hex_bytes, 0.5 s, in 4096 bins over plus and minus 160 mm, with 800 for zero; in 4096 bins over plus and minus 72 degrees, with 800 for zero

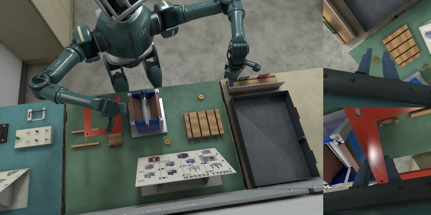R -215 987 353, -4 97 25, -99 0 -14, 31. L 338 935 485, 16 97 -18, -64 -4 -77, 24. Base. Camera 1209, 0 93 36, 100 0 0

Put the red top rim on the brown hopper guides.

54A232730800800800FFF800800800800800800C8F800800800
